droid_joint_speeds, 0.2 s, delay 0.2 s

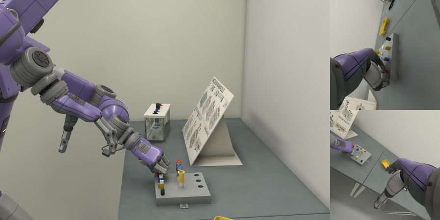R joints 37 147 -29 143 71 -12 68, 362 -323 240, 0 0 -100, 100 0 0, 96, tips 15 -12 123, 21 106 124, 4 106 125, -13 107 122. L joints 85 21 -88 100 7 -61 32, 551 -52 29, 51 22 -83, -58 80 -14, 2, tips 17 -33 106, 18 -57 108, 6 -43 71, -10 -40 63. Torso joints 417. Base. Camera 504 -1114 537, 5 96 -26, 100 -6 -2

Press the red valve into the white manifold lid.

[0.00, 0.00, 0.01, 0.00, 0.00, -0.01, 0.00, 0.00, 0.000, 0.000, 0.000, 0.000, 0.000, 0.000, 0.000, 0.000, 0.000, 0.000, 0.000, 0.000, 0.18, 0.46, 0.13, 0.46, 0.33, 0.01, -0.21, 0.99, 0.000, 0.000, 0.000, 0.000, 0.000, 0.000, 0.000, -0.002, -0.008, 0.000, 0.000, 0.000, 0.000, 0.000, 0.000, 0.00]
